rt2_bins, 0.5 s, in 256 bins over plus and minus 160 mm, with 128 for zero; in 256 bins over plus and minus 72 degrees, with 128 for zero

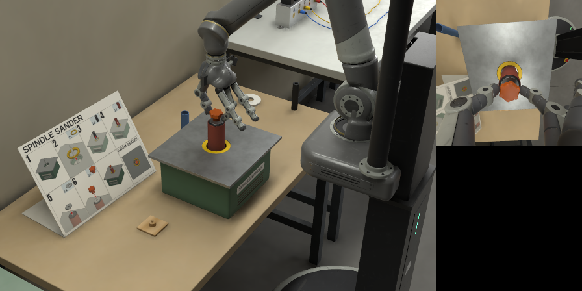R 480 78 1004, 0 -2 -100, -99 14 0, 38, tips 0 -32 176, 30 125 157, 0 30 178, -30 122 159. Base. Camera -483 1661 2119, 43 -71 -56, -86 -52 0

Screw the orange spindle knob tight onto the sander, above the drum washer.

0 128 128 127 128 128 140 225 128 137 126 128 124 131 128 113 124 128 125 130 128 128 128
